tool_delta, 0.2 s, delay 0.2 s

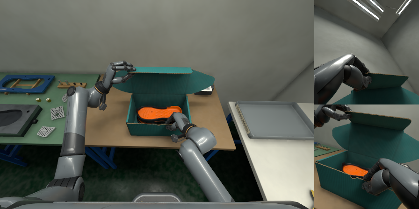R 53 573 325, -47 86 20, 2 -21 98, 0, tips 17 37 123, 24 51 125, 6 51 123, -13 50 120. L -109 368 476, 91 12 40, -1 96 -26, 0, tips 21 -41 122, 24 -54 125, 6 -53 125, -13 -52 122. Base. Head 0 52. Camera 711, 0 79 62, 100 0 0

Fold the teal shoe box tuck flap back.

R499502501500500500500t504528487i498480491m500494497r500495497 L483534510513501527500t501477489i499517493m500511495r501510495 B500500500
